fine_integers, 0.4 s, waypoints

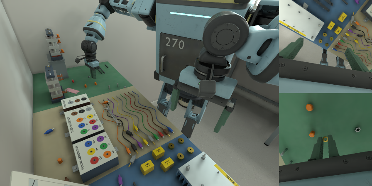R 206 -555 44, 0 0 -100, -12 -99 0, 14. L 393 180 268, 0 0 -100, 0 -100 0, 110. Base. Camera 712 235 529, -66 -50 -56, -63 78 4
20612,-55492,4418,31355,-1834,-21,1371,39270,17968,26813,-31416,-10,-9,11000,0,0,0

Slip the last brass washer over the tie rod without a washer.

34373,-54516,13376,31240,-3704,-104,36,39305,17969,26779,-31418,-10,2,11000,0,5,1
